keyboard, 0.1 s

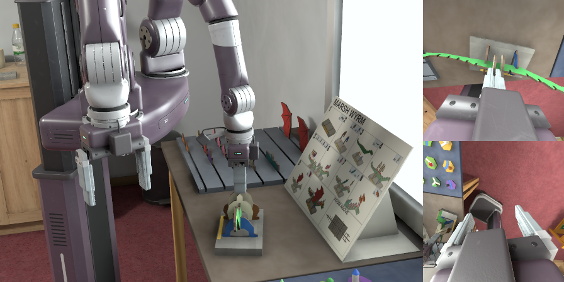R -181 431 931, 0 100 0, -85 0 -53, 94. L 47 613 1308, 0 100 0, -10 0 -100, 4. Base. Camera 719, -1 35 94, 100 4 0

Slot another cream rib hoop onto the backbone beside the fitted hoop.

L> f4 w1 x4
